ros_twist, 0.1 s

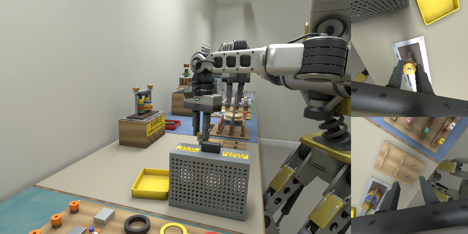R 285 -181 197, 0 0 -100, -98 -21 0, 41. L 509 56 132, 0 0 -100, 53 -85 0, 25. Base. Camera 739 704 335, -22 -95 -22, -98 22 2

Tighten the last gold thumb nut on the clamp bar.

right_twist: {linear: {x: 0.000, y: 0.000, z: 0.000}, angular: {x: 0.00, y: 0.00, z: 0.00}}
right_gripper: {position: 0.041}
left_twist: {linear: {x: -0.005, y: 0.007, z: 0.009}, angular: {x: 0.01, y: 0.02, z: -2.18}}
left_gripper: {position: 0.015}
cmd_vel: {linear: {x: 0.000, y: 0.000}, angular: {z: 0.00}}
